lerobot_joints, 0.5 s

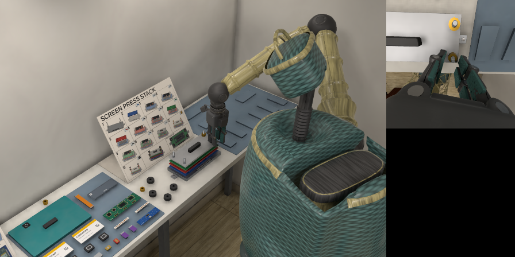R joints 119 34 55 126 101 62 79, 566 -66 92, 0 0 -100, 5 -100 0, 30. Torso joints 644. Base. Camera -717 855 1306, 68 -43 -59, -52 -85 1
{"j1.pos": 119.4, "j2.pos": 33.6, "j3.pos": 54.9, "j4.pos": 125.9, "j5.pos": 101.0, "j6.pos": 62.5, "j7.pos": 79.4, "grip.pos": 27, "t1.pos": 643.6, "forward.pos": 0.0, "left.pos": 0.0, "turn_left.pos": 0.0}

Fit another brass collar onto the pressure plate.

{"j1.pos": 120.4, "j2.pos": 33.7, "j3.pos": 55.7, "j4.pos": 125.9, "j5.pos": 102.6, "j6.pos": 63.3, "j7.pos": 78.9, "grip.pos": 30, "t1.pos": 643.6, "forward.pos": 0.0, "left.pos": 0.0, "turn_left.pos": 0.0}
